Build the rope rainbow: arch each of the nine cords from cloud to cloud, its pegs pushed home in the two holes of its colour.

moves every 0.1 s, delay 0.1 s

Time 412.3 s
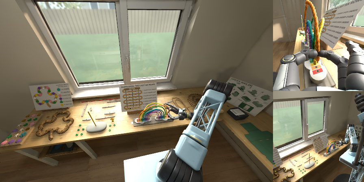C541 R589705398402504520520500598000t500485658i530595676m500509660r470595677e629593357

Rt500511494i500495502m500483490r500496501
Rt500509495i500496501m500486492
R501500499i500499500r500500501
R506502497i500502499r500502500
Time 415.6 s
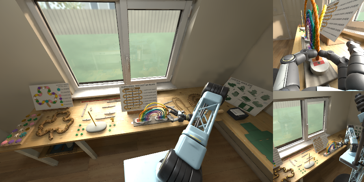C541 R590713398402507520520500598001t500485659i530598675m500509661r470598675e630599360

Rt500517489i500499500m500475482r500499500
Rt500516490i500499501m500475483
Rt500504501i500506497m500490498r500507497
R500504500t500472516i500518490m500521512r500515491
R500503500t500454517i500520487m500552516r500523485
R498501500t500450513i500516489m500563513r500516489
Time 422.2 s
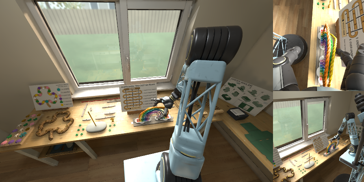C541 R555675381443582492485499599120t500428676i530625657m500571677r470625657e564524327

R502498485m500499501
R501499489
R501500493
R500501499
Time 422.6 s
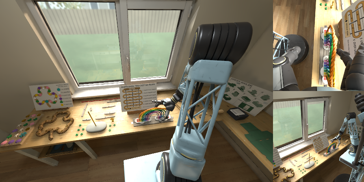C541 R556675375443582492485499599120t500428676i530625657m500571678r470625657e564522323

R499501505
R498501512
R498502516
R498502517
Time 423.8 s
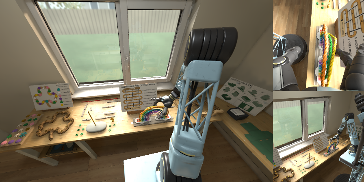C541 R554676384443582492485499599119t500428676i530625657m500570678r470625657e563525329

hold
Rm500501500
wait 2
R500500498
R500499494
R501498489m500499500
R502498485
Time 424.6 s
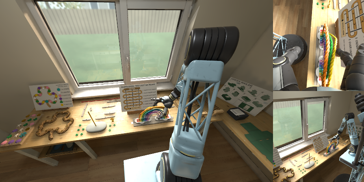C541 R554675382443582492485499599120t500427676i530625657m500571678r470625657e563525328

R503498482
R503498481
R503499479
R503501479
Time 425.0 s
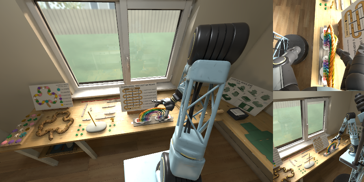C541 R555675375443582492485499599120t500428676i530625657m500571678r470625657e564522324

R503502481
R503502484
R502501488
R501501492
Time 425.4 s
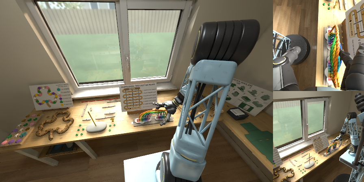C541 R557675367443582492485499599120t500428676i530625657m500571678r470625657e565521320

R500500499
R499499506
R498498513
R497499517
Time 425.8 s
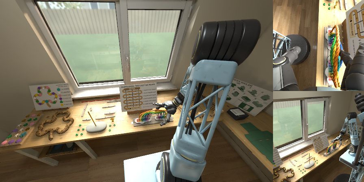C541 R556675368443582492485499599120t500428676i530625657m500571678r470625657e565521320

R497499521m500498501
R497500524
R497501525
R496501525
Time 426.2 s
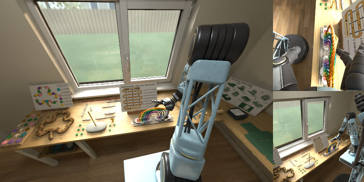C541 R555675377443582492485500599119t500428676i530625657m500570678r470625657e564522324

R496498522m500499500
R497493519
R498485514
R499477509
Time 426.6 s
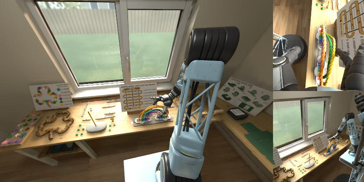C541 R554673386443582491485500599119t500427676i530625657m500570679r470625657e563525328

R499473505m500501500
R500474503
R500480501
R500486501
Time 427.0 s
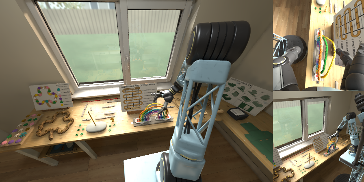C541 R553662388444582492485499599119t500427676i530625657m500570679r470625657e562521322

hold
R500498500
R500500500
hold
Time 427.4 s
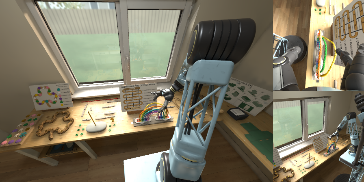C541 R553660388443582492485499599119t500427676i530625657m500570679r470625657e561520320

hold
hold
R494499498500500497500t500498500m500502500
R487498497501500493500t500495500m500506500
R477497494502500487500t500491500m500509499
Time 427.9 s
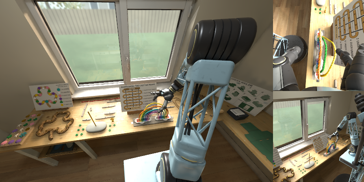C541 R552660388446584492485500599121t500427676i530625657m500571679r470625657e560520319

R470497491503500483500t500491500m500509499
R465497489503500480500t500494500
R463497489503500479500e482489465
R465499490503500479500m500501500e486492473
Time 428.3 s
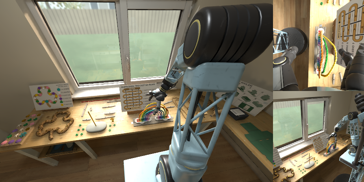C541 R538659384472596496485500599139t500418676i530625657m500580678r470625657e550513303

R469502492503499481500e485496482
R470504492503499482500
R471508493502500482500
R472511494503500482500
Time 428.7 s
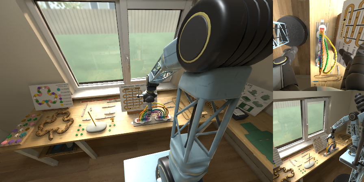C541 R527660381495600500485500599140t500417676i530625657m500581678r470625657e545512298

R473514494503500482500
R473516493502500481500e471508517
R473519493502499480500e469512525
R476524495503499480500e464516529
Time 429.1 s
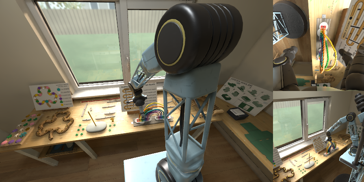C541 R516666378522598503485500599140t500417676i530625657m500581678r470625657e535514302

R480529495504500481500
R487533496503500483500
R495537497502500486500
R503538499501500489500
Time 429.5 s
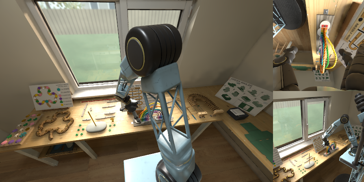C541 R509679376546588508485500599140t500417676i530625657m500581678r470625657e517522314

R507536499501499492500e462525519
R510533500501499494500e469522515
R511529500
R513524500501500499500
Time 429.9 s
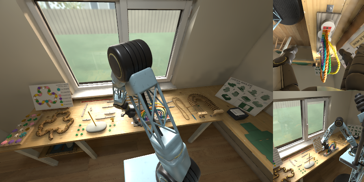C541 R513694376556582509485500599140t500417676i530625657m500581678r470625657e502533324

R513519500
R510514500
R507510500
R504505500
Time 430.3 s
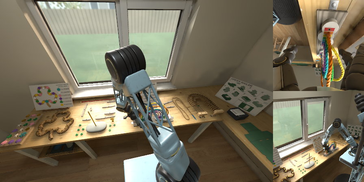C541 R517702376557582509485500599140t500417676i530625657m500581678r470625657e497538328

R502502500
hold
hold
hold
R501500498
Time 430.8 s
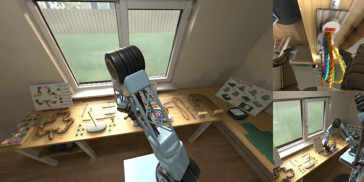C541 R518703376556582509485499599140t500417676i530625657m500581678r470625657e496539329

R502501496
R503502493
R504502491
R504502489
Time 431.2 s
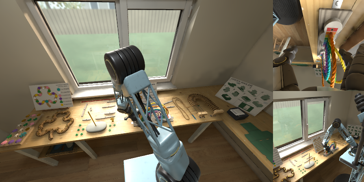C541 R519703374556582509484499599140t500417676i530625657m500581678r470625657e496539328

R504501487
R502501487
R501501487m500497501
R501502489
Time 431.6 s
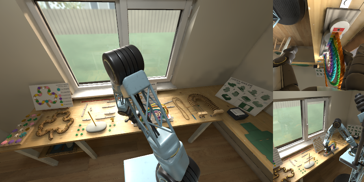C541 R520704369556582510484499599144t500417676i530625657m500584677r470625657e495538326

R501502490m500494502
R501502493m500492502
R500502495m500489503
R501501497499500499500m500488503
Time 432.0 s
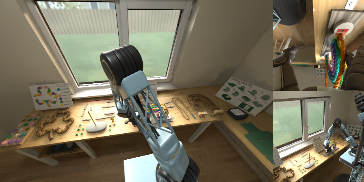C541 R520704366556582510484499599147t500417676i530625657m500587676r470625657e494538325

R501501498m500487504
Rm500487504
Rm500488503
Rm500488503
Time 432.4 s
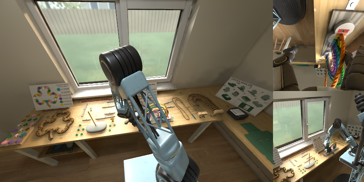C541 R520704366557582510484499599142t500417676i530625657m500583677r470625657e494538324

Rm500488503
hold
R501501500m500488503
R500500502
R500499506m500488503
R499498511
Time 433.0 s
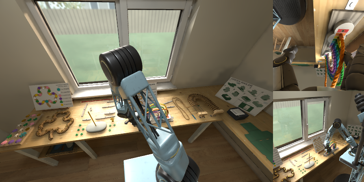C541 R520704366557582510484499599139t500417676i530625657m500580678r470625657e494538325

R498497515
R497497517m500495501
R497498517m500499500
R497499513m500504499
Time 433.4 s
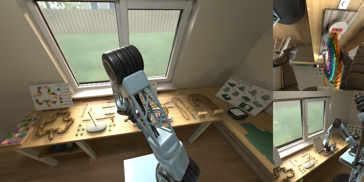C541 R519703372557582510484499599129t500417676i530625657m500570681r470625657e495539327

R497499509m500507498
R499499504m500509498
hold
Rm500505499
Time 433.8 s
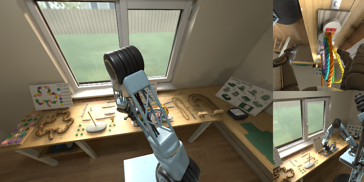C541 R518703376557582509484500599135t500417676i530625657m500576679r470625657e496539328

hold
hold
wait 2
R502501501
R504501501
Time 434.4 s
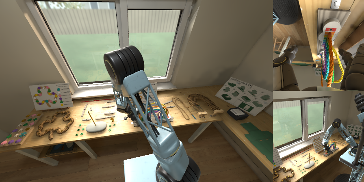C541 R518703376557582509484500599140t500417676i530625657m500580678r470625657e496539328

R507502501
R509503501
R510503499
R508503497
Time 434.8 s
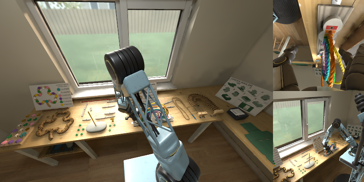C541 R521704376557582509484500599140t500417676i530625657m500580678r470625657e496540329

R505501493
R502500490
R499500488
R498500487
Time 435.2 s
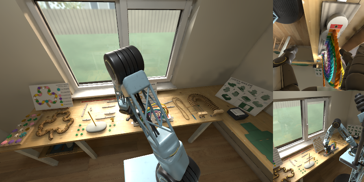C541 R523704373557582510484499599142t500417676i530625657m500583678r470625657e496539328

R497501487m500497501e500497497
R496501487m500494501
R497501488m500491502
R497502488m500489503
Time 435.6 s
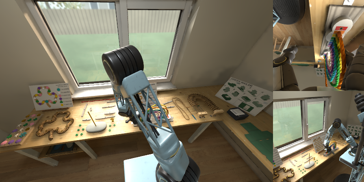C541 R522704368557582510485499599148t500417676i530625657m500588676r470625657e495539326

R499501491m500486504
R499501494m500484504
Rm500481505
Rm500479506
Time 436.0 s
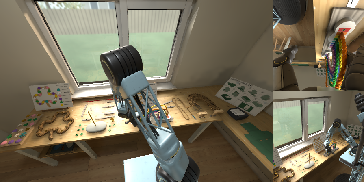C541 R521705366557582510485499599150t500417676i530625657m500590675r470625657e494538325

Rm500477506
Rm500475506
Rm500474506
Rm500473506
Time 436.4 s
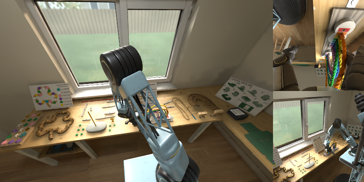C541 R521705366557582510485498599148t500417676i530625657m500588676r470625657e494538325

Rm500473506
R500501496m500472506
Rm500471505
R500501498m500471505
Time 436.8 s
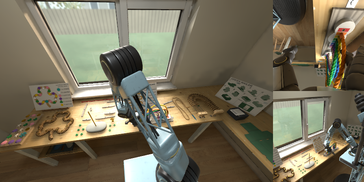C541 R521705366557582510485498599145t500417676i530625657m500585677r470625657e494538325

R500500501m500470505
R499499505m500471505
R498499510
R498498513
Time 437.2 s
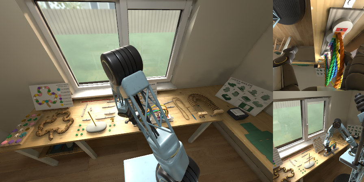C541 R521704368557582510484498599137t500417676i530625657m500578679r470625657e494538325

R497498514
R497498512m500486502
R498498509m500492501
R498499506m500498500
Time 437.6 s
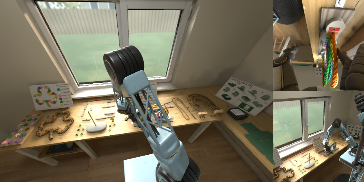C541 R519703374557582510484499599123t500417676i530625657m500563682r470625657e495539328

Rm500503500
Rm500507499
R501499500m500509498
Rm500510498
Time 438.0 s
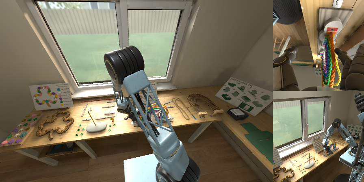C541 R519703375557582509484500599128t500417676i530625657m500568681r470625657e496539329

Rm500510498
Rm500509498
hold
hold
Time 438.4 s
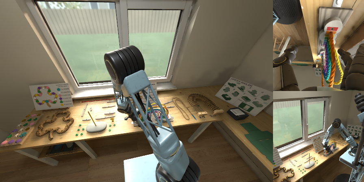C541 R519703375557582509484500599137t500418676i530625657m500578679r470625657e496539329

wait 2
R501501500
R503501499
R504502496
R503502493
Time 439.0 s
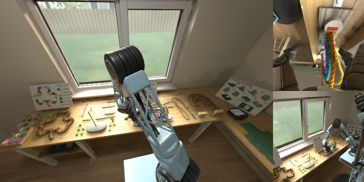C541 R520703375557582509484500599139t500417676i530625657m500580678r470625657e496539329

R502501490
R501500488
R501500487
R500500487
